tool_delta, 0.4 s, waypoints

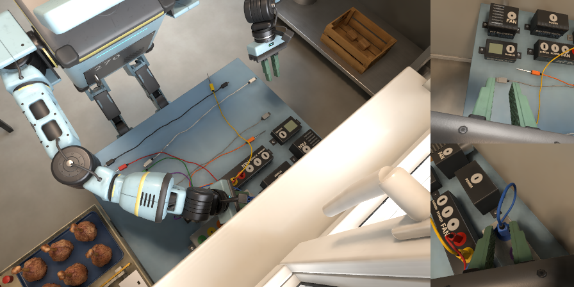R 116 891 190, 67 71 20, 28 1 -96, 22. L 205 792 570, 31 82 -48, -83 -1 -56, 22. Base. Camera 991, 2 92 39, 100 -3 0

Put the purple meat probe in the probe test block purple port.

R488489435500488495500 L500500500 B500500500
